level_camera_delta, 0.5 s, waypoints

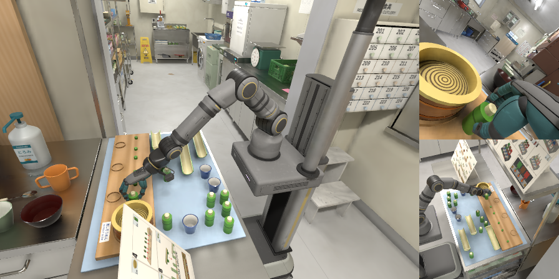R -226 584 525, -16 98 -12, -92 -19 -35, 26, tips 13 17 105, 18 57 105, 4 55 105. Base. Camera 651, 3 54 84, 100 -6 0

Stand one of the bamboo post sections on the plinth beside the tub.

R500501500500500500507t500496500i500504500m500504500 B500500500
